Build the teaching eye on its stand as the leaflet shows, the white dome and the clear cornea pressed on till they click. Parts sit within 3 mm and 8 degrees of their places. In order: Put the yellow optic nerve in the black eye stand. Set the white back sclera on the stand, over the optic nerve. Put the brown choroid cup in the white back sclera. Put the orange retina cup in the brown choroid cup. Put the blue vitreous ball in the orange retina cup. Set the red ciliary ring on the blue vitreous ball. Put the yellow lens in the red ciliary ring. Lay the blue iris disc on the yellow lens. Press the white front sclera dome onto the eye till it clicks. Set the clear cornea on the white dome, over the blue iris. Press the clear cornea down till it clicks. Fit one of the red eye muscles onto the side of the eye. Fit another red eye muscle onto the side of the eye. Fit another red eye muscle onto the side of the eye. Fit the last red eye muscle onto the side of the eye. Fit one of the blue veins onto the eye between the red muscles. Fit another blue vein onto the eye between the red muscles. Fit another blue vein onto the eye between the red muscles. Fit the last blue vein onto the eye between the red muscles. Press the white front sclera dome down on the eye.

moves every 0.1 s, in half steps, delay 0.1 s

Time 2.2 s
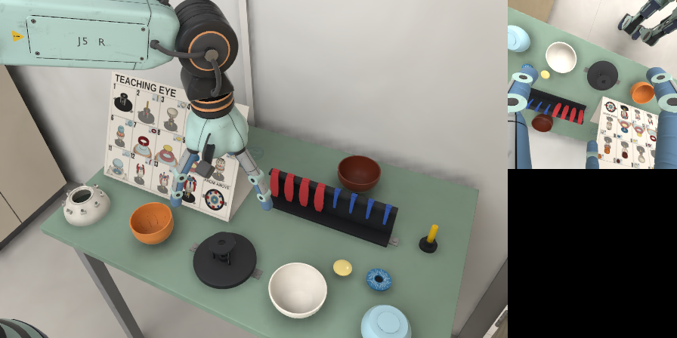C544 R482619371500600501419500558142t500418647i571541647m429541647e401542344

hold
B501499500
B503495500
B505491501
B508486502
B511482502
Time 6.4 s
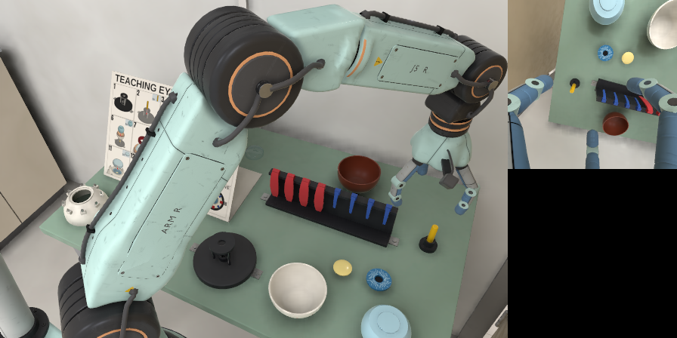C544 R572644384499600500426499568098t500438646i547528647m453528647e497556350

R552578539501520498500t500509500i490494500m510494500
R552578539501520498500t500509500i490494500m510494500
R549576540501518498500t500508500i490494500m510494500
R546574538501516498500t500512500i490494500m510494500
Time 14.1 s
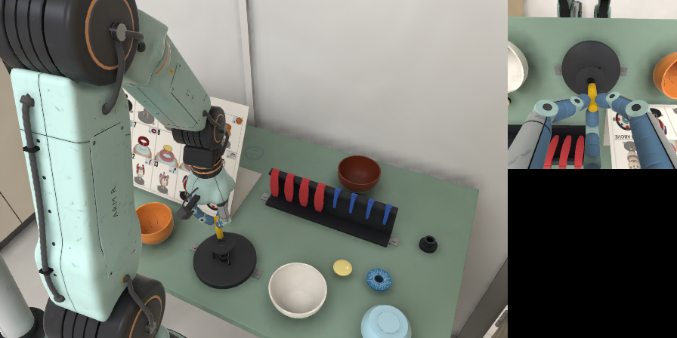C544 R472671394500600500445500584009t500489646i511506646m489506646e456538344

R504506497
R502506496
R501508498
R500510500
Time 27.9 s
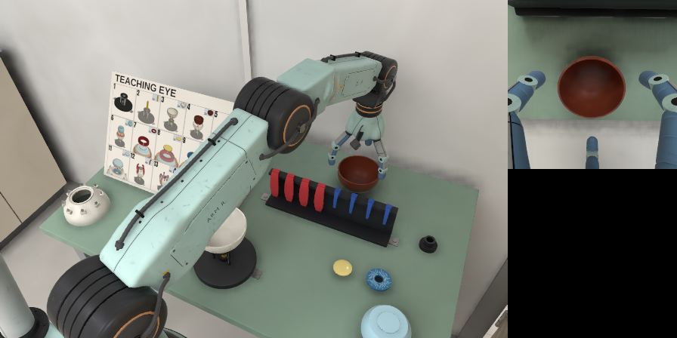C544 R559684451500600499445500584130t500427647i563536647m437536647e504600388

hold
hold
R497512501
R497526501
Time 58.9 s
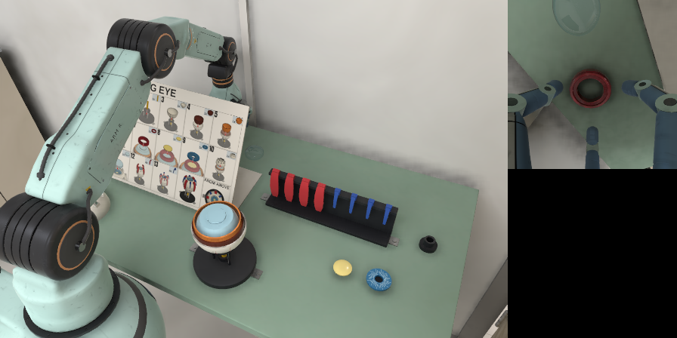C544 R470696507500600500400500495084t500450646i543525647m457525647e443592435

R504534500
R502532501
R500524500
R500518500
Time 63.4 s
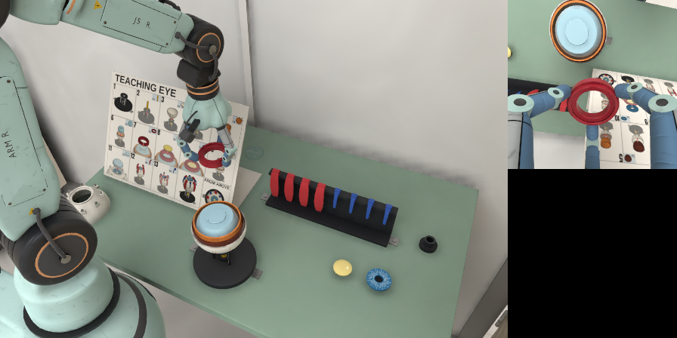C544 R472644414500600500435500576063t500461646i535520646m466520646e418535366

R499550412499518502500
R499546423499514502500
R501540439498510499500
R500536462
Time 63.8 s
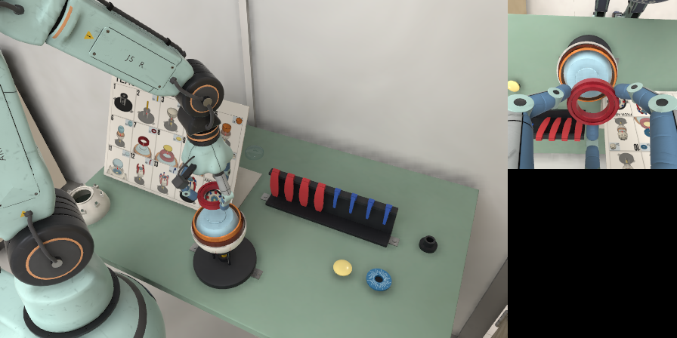C544 R472655396499600501445499583063t500461646i535520646m466520646e415535364

R501530484
R502518497
R500506500
hold
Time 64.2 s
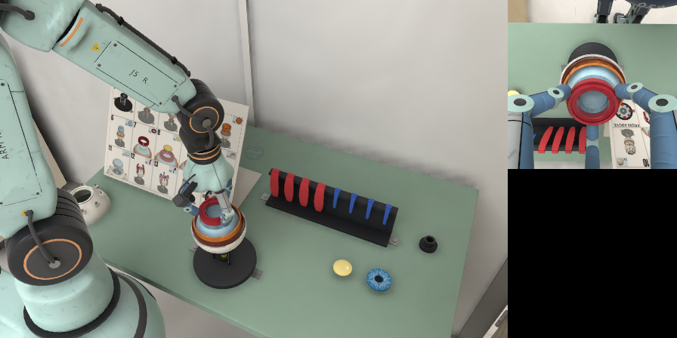C544 R472660393500600500446500584063t500461646i535520646m466520646e418535366

hold
hold
R501502503
R501506503
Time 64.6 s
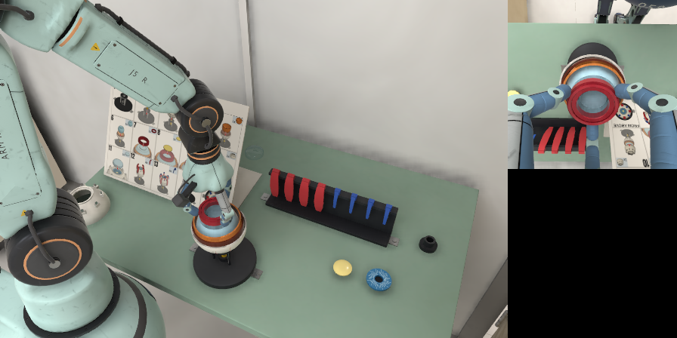C544 R472660393500600500446500584063t500461646i535520646m466520646e418535366

R501506503
R501506503
R501508503
R500508500
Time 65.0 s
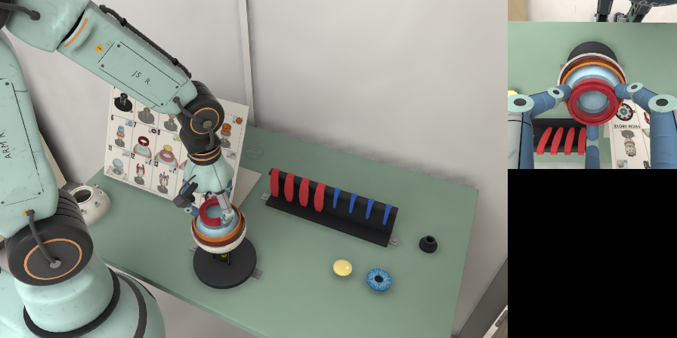C544 R472662394500600500446500584063t500461646i535520646m466520646e419535366

R500508500
R500506500
R500504500
hold
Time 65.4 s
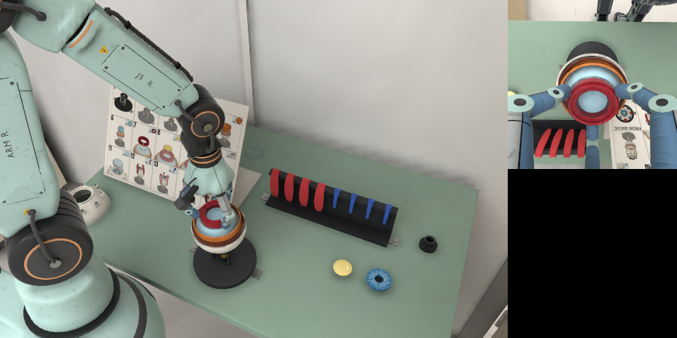C544 R472663394500600500446500584063t500461646i535520646m466520646e421536367

hold
Rm509493497
Rm509494498
Rt500500501i496497500m503498500
Rt500485504i508504503m489506504
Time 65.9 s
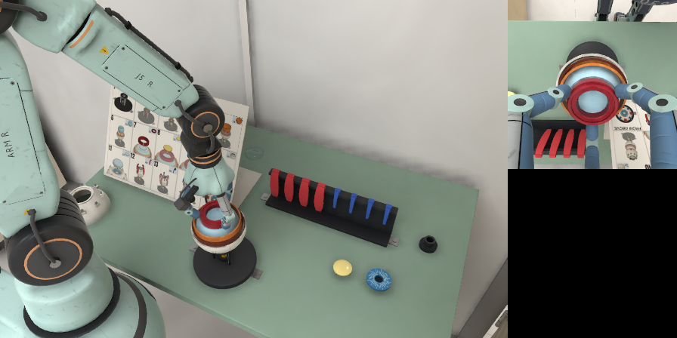C544 R472663394500600500446500584063t500461646i534520646m466519646e421536367

Rt500471503i525514503m472516503
Rt500463499i530518500m467520499
Rt500473497i523514498m478514497
Ri516510496m487508496
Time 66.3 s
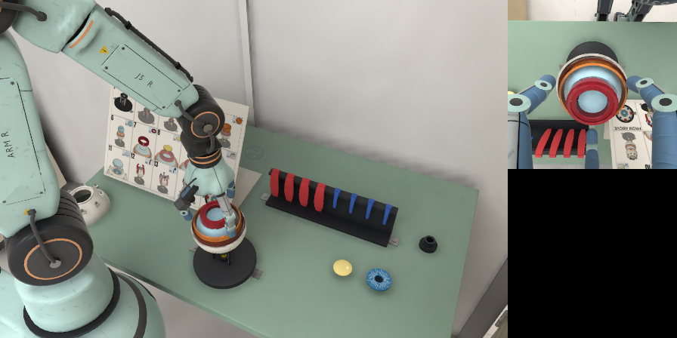C544 R472663394500600500446500584116t500432650i555531650m442533650e421536367

hold
Rt500498499i505503499
hold
R500488500
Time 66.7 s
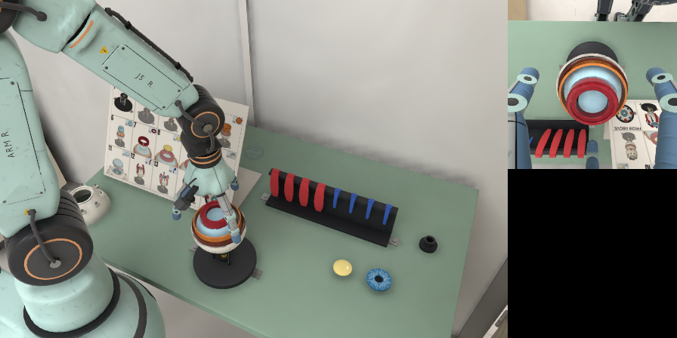C544 R472663394500600500446500584142t500418647i571541646m430541646e421536367

R501470498t500502500i497498500m503498500
R514464497500502500500t500513500i489494500m511494500
R532470494i490494500m511494500
R563480490499504502500t500510500i491495500m510494500
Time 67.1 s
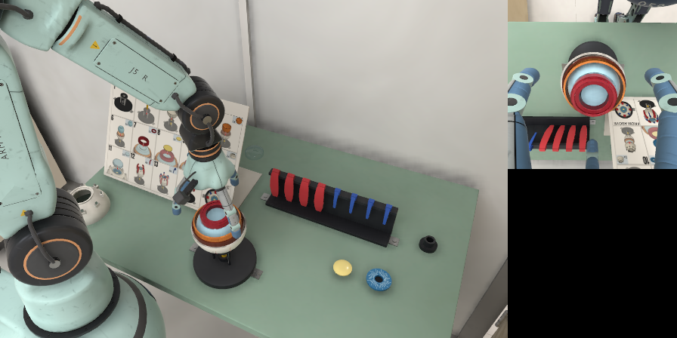C544 R473658393500600500446500584138t500423647i567539647m434538647e417535365

R591490487499508502500t500506500i491495500m510494500
R612502483500510500500t500505500i491495500m510494500
R618510482501512498500t500505500i491495500m510494500
R613530482499514497500t500506500i491495500m510494500
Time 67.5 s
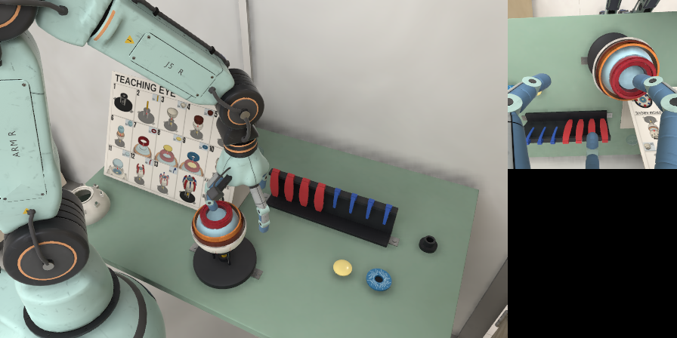C544 R492656390499600500450500587110t500435647i554532647m448530647e429537370

R604554485498514499500t500508500i491494500m510494500
R597574485498514499500t500508499i491494499m510494497
R590584486499514497500t500509500i490494498m510494493
R586588488500512496500t500509500i490494493m509495492
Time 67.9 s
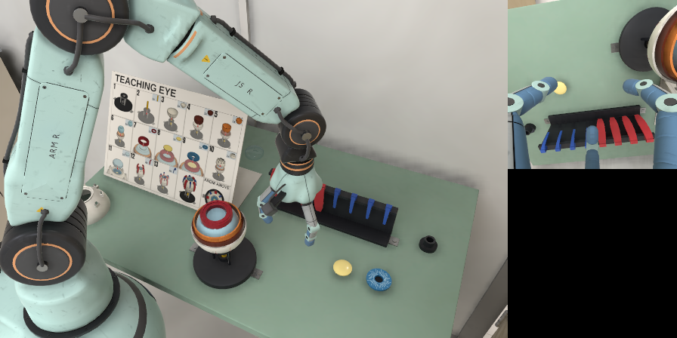C544 R515666387498600500460500592086t500444647i544525647m460523646e452546374

R584590487501512498500t500509500i490494490
R576584489501510498500t500511494i495497494m504498494
R565574491499506497500t500512490i496498494m502499496
R541556495499504497500t500510492i499500500m500500499
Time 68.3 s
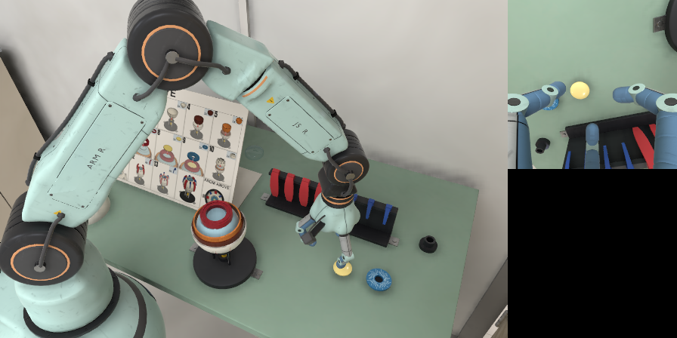C544 R533685384499600500468499595061t500456645i531518638m469518637e473561376

R520544498t500504500i495497496m504498498
R506526502t500499502i499500499m500500499
Rt500501497
Rt500502498i499499500m501499500
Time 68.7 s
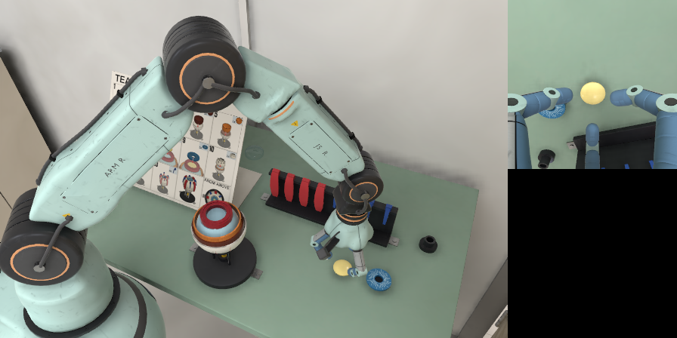C544 R539694383499600500469500595051t500464640i528516635m472516634e481569376

Rt500499499i501500500m499500501
Rt500501498
R501512503t500501497
R501528506i501501500
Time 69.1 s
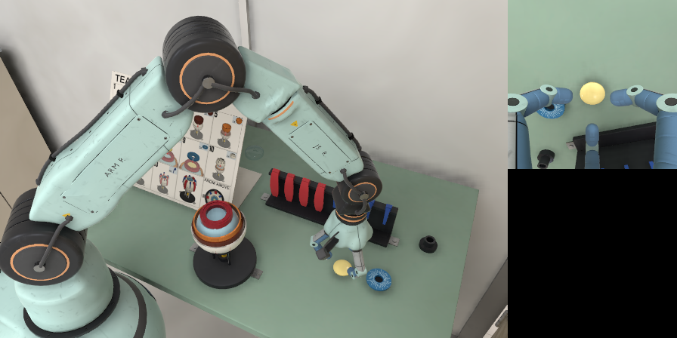C544 R539694383500600500469500595052t500465637i529516635m471516635e480568376

R501538506
R501542503
R502534501
R500522500
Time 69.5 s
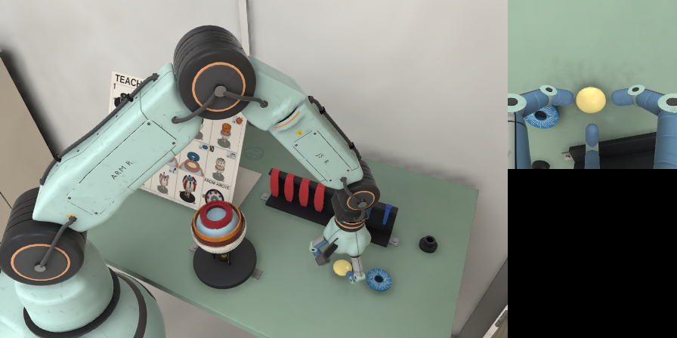C544 R539702384500600500469500595052t500466635i530517635m471517635e484573377

R500512500
hold
hold
Rt500505498i496497498m504498498
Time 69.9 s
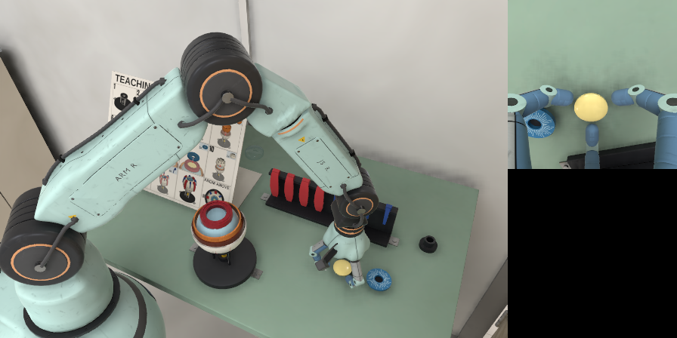C544 R540705384500600500469500595052t500466635i530517635m471517635e485575378

hold
Ri496498498m504498498
Ri497499499
Ri495497499m505497499
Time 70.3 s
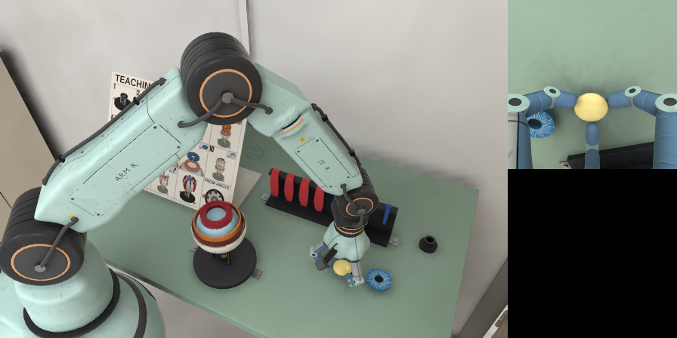C544 R540705384500600500469500595043t500471633i526515633m474515633e485575378

Rt500501500
Rt500496501i496497500m505497500
Rt500496501i496498500m505498500
Rt500500499i500501500m501500500
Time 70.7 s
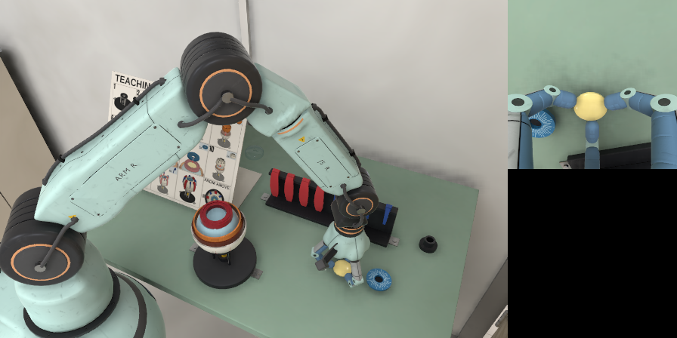C544 R540705384500600500469500595037t500469633i521512633m479512633e485575378

Rt500506498i497499498m502499498
Rt500508497i496498497m503498497
Rt500506498m504498497
Ri495496497m505497497
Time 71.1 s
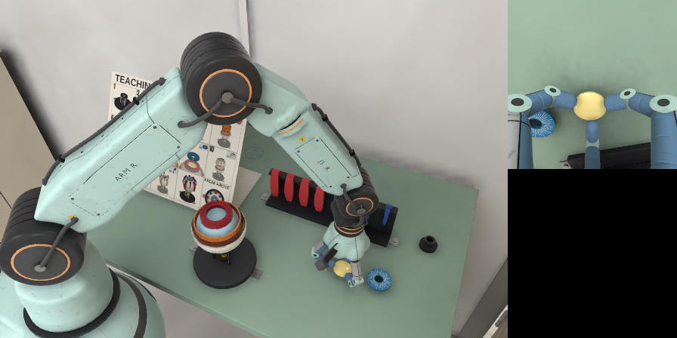C544 R540705384500600500469500595035t500471633i521512632m480512632e485575378

Rm506497497
hold
hold
R497484501
R492466502
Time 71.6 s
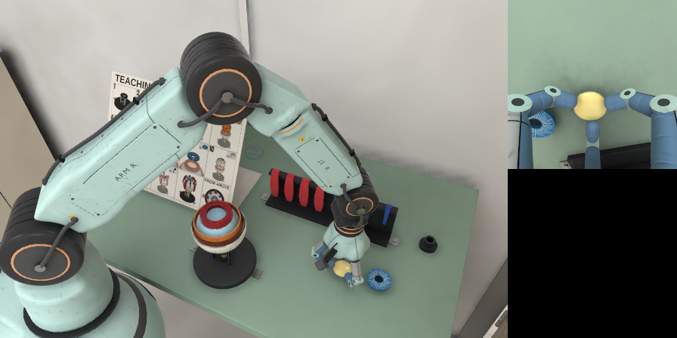C544 R540705384500600500469500595035t500471633i521512632m480512632e485575378

R472450503500498500500
R449438506500496500500
R434430511500492500500
R429430512500490500500i494497497
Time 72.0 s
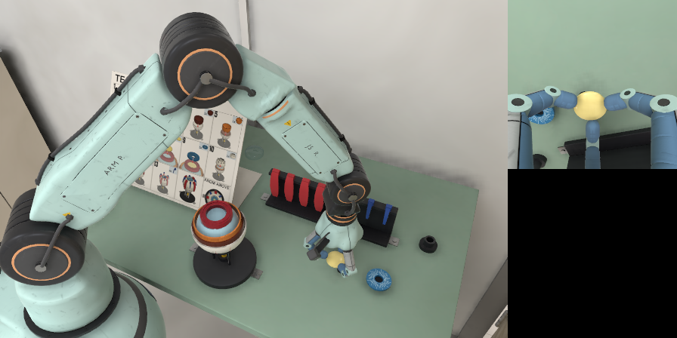C544 R533695385500600500468500595035t500471633i521512632m480512632e478566377

R424428511499490502500
R424428511501490503500
R426428512501490503500
R424428511499488502500
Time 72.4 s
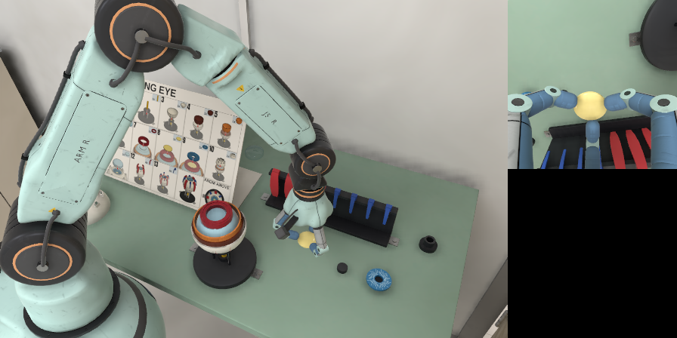C544 R517679388501600500461500592035t500471633i521512632m480512632e460551377

R423428510499488502500
R422432512501488503500
R416440513501488503500
R410450514499490502500
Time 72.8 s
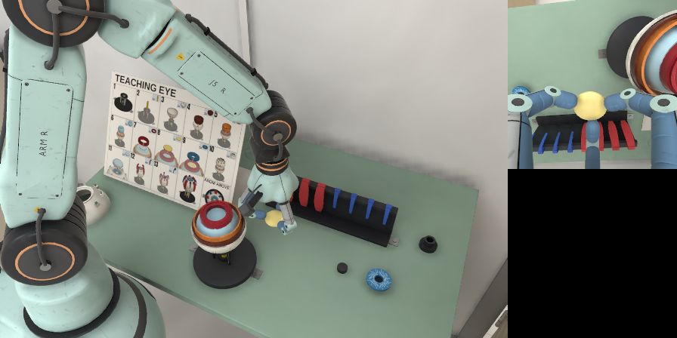C544 R500663390501600500453500588035t500471633i521512632m480512632e440541373

R405468516499490502500
R408486515501492503500
R422498512502494501500
R443508509i493498497m506498498
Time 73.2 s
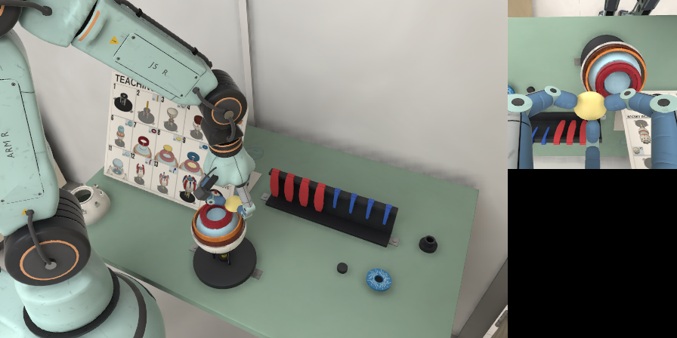C544 R480656393501600500447500585035t500471633i521512632m480512632e420536367

R468518506
R489524502
R499518502
hold
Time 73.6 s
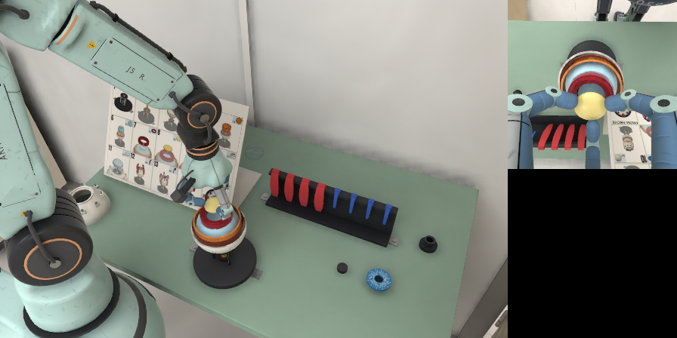C544 R472659394501600500446500584035t500472633i520514632m480513633e417535365

hold
Rm507498496
hold
R501502498
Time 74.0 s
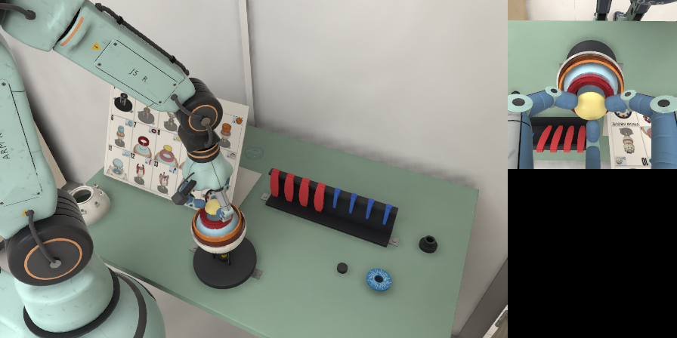C544 R472660394500600500446500584035t500472632i520514632m480513633e418535366

R499504497
R499508497
R498508499
R500508500
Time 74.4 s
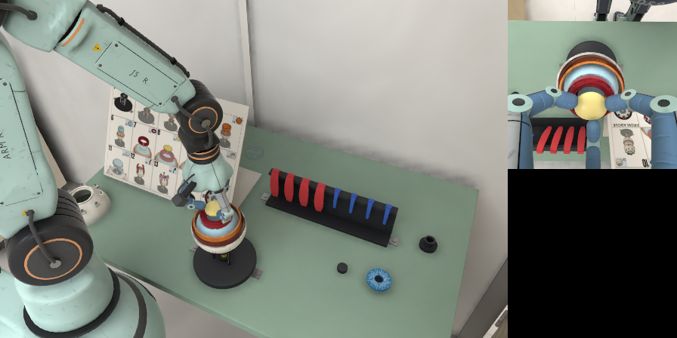C544 R472661394500600500446500584035t500472632i520514633m480513633e419535366

R500508500t500503499i495497497m505498497
R500506500t500501500i498499499m502499499
Rt500499500i501501500m499501500
Rt500497500i503502500m497502500
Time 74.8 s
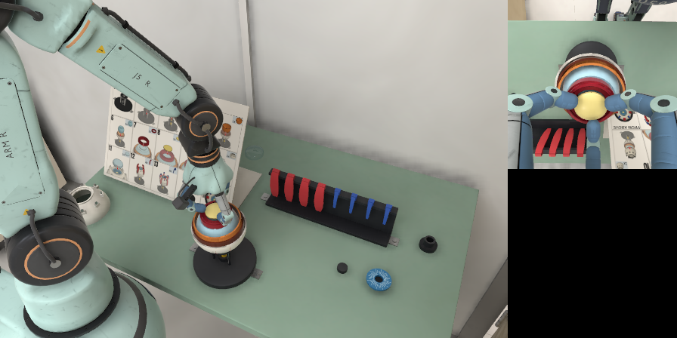C544 R472663394500600500446500584035t500472633i520514633m480513633e420536367

Rt500495500i504502500m496502500
Rt500498500i504502500m495502500
Ri503500500
Rt500502500m498500500
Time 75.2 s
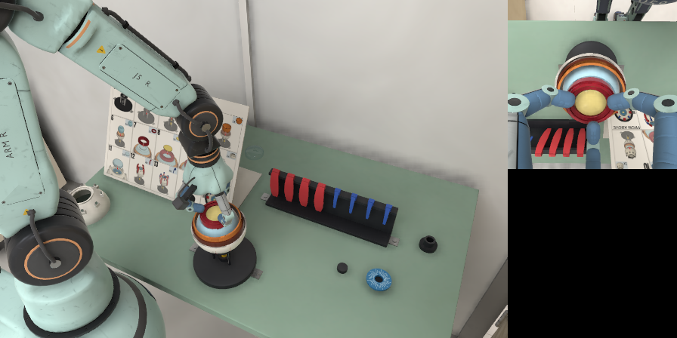C544 R472663394500600500446500584043t500468633i524516633m476515633e420536367

hold
Ri501500500
hold
R500498500
R500488500
R500476500
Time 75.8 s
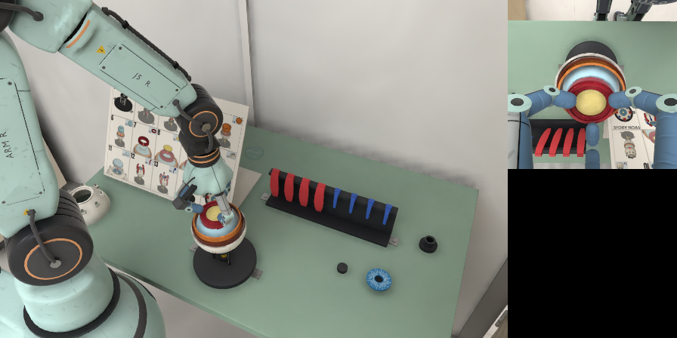C544 R472663394500600500446500584044t500470633i526515633m474515633e420536367

R500472500
R500474500
R500484500
hold
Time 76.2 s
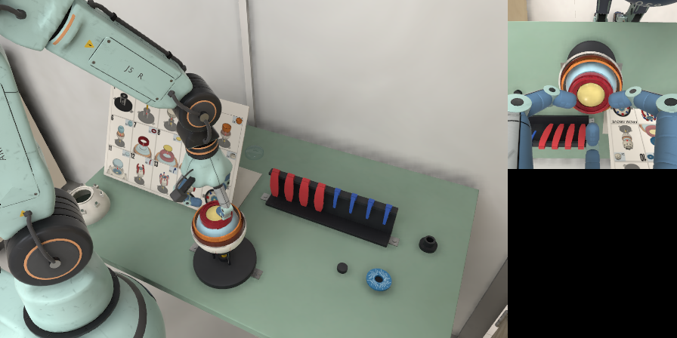C544 R472657394500600500446500584044t500470633i526515633m474515633e415535364

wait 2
Rt500498502i502501502m498501502
Rt500487510i511506510m488506510
Rt500469515i528516515m472516515
Rt500456511i536521511m464521511
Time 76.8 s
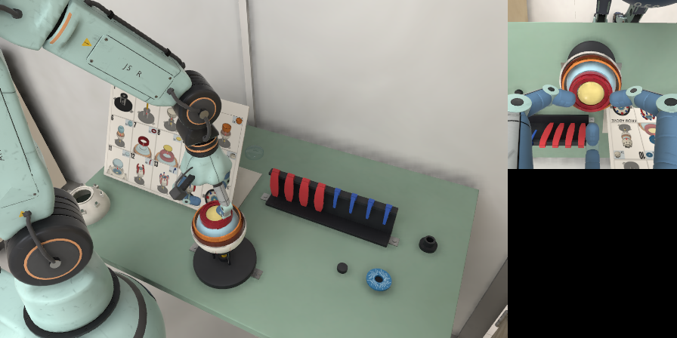C544 R472657394500600500446500584052t500466637i529517637m471517637e415535364

Ri532518504m468518504
Rt500479498i519511498m481511498
Rt500491498i508505498
Rm497502499
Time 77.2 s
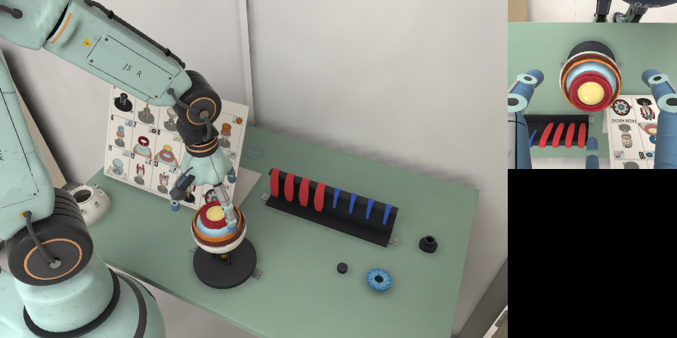C544 R472657394500600500446500584141t500422648i568539648m432539648e415535364

hold
R503500499t500507500i494496500m507496500
R510494499t500514500i490494500m511494500
R524490496i490494500m510494500
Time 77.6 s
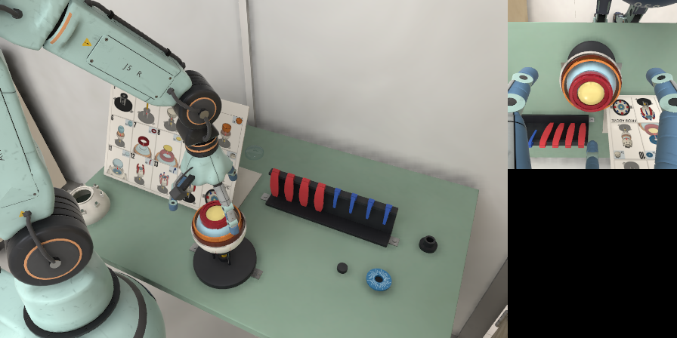C544 R472657394500600500446500584142t500420647i569540647m431540647e415535364

R550494489t500508500i491494500m509495500
R574500483t500505500i490494500m510494500
R597502481t500504500i490494500m510494500
R609506477t500505500i490495500m510494500
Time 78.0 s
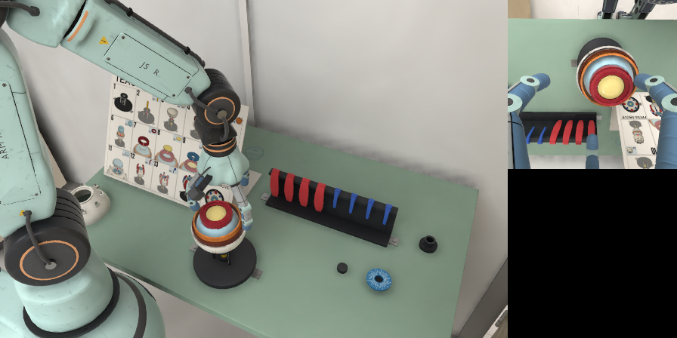C544 R482655392500600501446499584114t500434647i555532647m445532647e421536367

R612516476t500507500i490494500m510494500
R609528477t500508500i490494500m510494500
R607544477t500509500i490494500m510494500
R601556479t500509500i491495500m505497500
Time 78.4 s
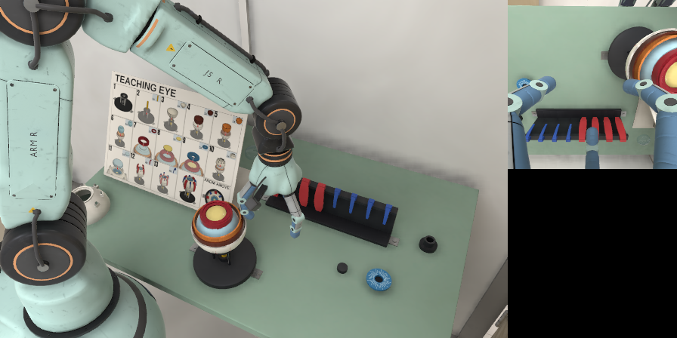C544 R506659387499600501446499584089t500442647i543525647m457525647e441541372

R600564480t500509500i496498500m504498500
R598566479t500508500i497498500m504498500
R595564480t500501500i497499500m503499500
R597564481498500499500t500504499i492496498m508496498
